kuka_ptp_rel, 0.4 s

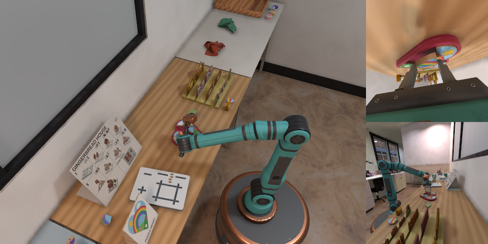R joints -2 -8 121 -50 73 107, 558 -149 51, 5 -74 -67, 100 6 0, 52. Base. Camera 454 975 1453, 7 -66 -75, -99 -12 1

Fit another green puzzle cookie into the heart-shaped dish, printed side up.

PTP_REL {A1 0.01, A2 0.35, A3 0.40, A4 -0.17, A5 -0.47, A6 0.58}
GRIP(50.7)
